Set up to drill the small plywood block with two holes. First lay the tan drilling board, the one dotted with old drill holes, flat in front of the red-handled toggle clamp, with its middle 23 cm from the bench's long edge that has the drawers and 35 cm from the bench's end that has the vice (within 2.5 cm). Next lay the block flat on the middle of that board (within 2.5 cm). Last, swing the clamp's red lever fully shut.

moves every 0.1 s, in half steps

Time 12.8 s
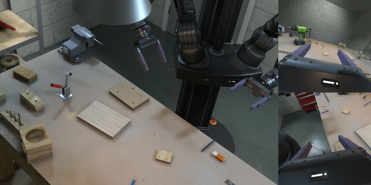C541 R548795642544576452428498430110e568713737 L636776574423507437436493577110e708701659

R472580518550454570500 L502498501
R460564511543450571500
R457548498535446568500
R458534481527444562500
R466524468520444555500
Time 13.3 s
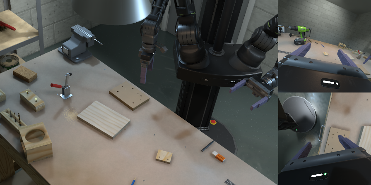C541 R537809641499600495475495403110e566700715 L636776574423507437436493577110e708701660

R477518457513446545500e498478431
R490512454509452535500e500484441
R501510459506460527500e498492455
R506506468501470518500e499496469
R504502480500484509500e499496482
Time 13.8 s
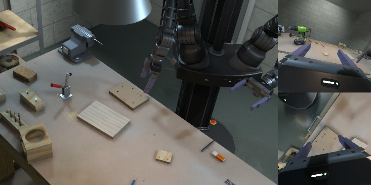C541 R536813630475597497512500401110e565697700 L636776574423507437436493577110e708701660

R503500493500494504500
hold
hold
hold
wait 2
R500498504
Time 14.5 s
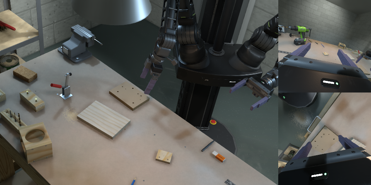C541 R536813629473596496515500401110e565697699 L636776574423507437437493577110e708701660

hold
hold
hold
R501508503
R502520501
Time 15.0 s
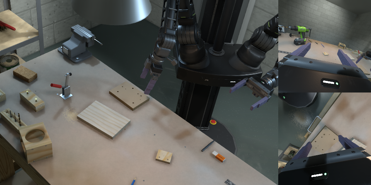C541 R536814630473596496515500401110e565697699 L636776574423507437437493577110e708701660

R502536501
R504550502
R504560502
R502560501
R498550499498498499500
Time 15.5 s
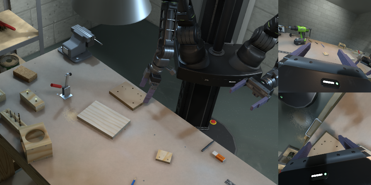C541 R536829630473596497515501401110e561697686 L636776574423507437436493577110e708701660

R493538501
R484522506
R474506510
R459498519
R443498530
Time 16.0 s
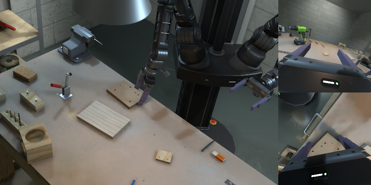C541 R529833632474596496516500401110e558698682 L636776574423507437437493577110e708701660

R432498535499502502500
R425500537
R421498535499500502500
R418498532
R416498526500500504500
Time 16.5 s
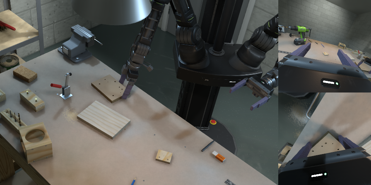C541 R508833641473596495515500401110e557699684 L636776574423507437437493577110e708701660

R416498522
R417498516
R417498509499500502500
R416498502
R417498496500500504500
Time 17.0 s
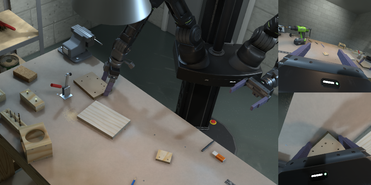C541 R484833644471596495515500401110e550703677 L636776574423507437437493577110e708701660

R426498489
R441496485
R460498487
R477498492
R488498497
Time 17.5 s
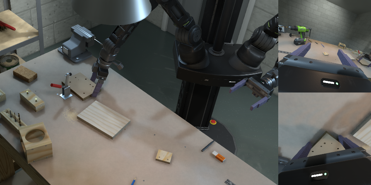C541 R472833640470595496515500401110e545708672 L636776574423507437437493577110e708701660

R496498500
hold
hold
R505486502499498502500
R513470501499496502500
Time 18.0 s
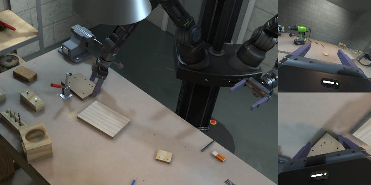C541 R472832640469595495516500401110e545707672 L636776574423507437437493577110e708701660

R529450493500494500500
R543436482500488500482
R556436463498480499500
R564446445498474499500
R567460429499472502500
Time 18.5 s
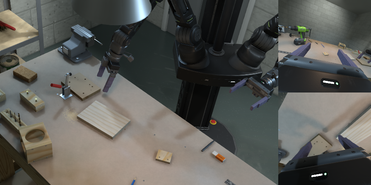C541 R484818632470595490530499405108e555700682 L636776574423507437437493577110e708701660

R568474421499472502500
R569480419500472500500
R569482419498472499500
R569484419498474499500
R569488419500474500500
